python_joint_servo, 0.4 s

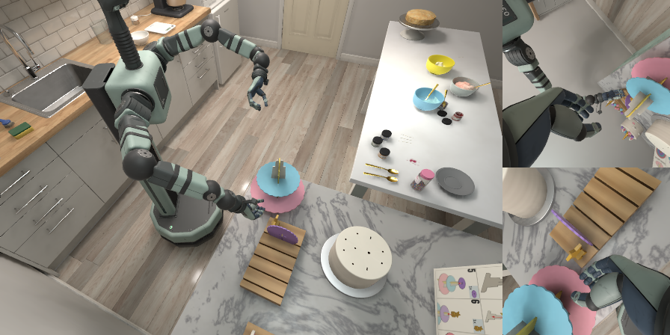R joints 126 70 17 87 16 -15 56, 533 -454 138, 67 64 -38, -1 -51 -86, 23, tips 12 21 104, 17 57 105, 4 57 105, -10 57 102. L joints 115 1 24 58 -63 -39 -126, 556 -112 358, 45 -81 -38, 90 40 19, 19, tips 13 -23 105, 18 -55 105, 4 -55 105, -11 -56 102. Torso joints 816. Base. Camera 502 -957 1024, 0 62 -79, 100 -4 -3
right.servo_j([2.196, 1.219, 0.298, 1.514, 0.279, -0.259, 0.974])
right.gripper.move(0.023)
right.move_thumb(0.012, 0.021, 0.104)
right.move_index(0.017, 0.057, 0.105)
right.move_middle(0.004, 0.057, 0.105)
right.move_ring(-0.010, 0.057, 0.102)
left.servo_j([2.015, 0.010, 0.413, 1.019, -1.101, -0.681, -2.195])
left.gripper.move(0.019)
left.move_thumb(0.013, -0.023, 0.105)
left.move_index(0.018, -0.055, 0.105)
left.move_middle(0.004, -0.055, 0.105)
left.move_ring(-0.011, -0.056, 0.102)
torso.move(0.816)
base.move(0.000, 0.000, 0.000)

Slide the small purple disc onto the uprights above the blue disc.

right.servo_j([2.213, 0.950, 0.249, 1.526, 0.549, -0.008, 1.089])
right.move_index(0.018, 0.056, 0.106)
right.move_middle(0.004, 0.056, 0.106)
left.servo_j([2.016, 0.010, 0.413, 1.020, -1.101, -0.680, -2.195])
left.gripper.move(0.020)
left.move_index(0.018, -0.056, 0.105)
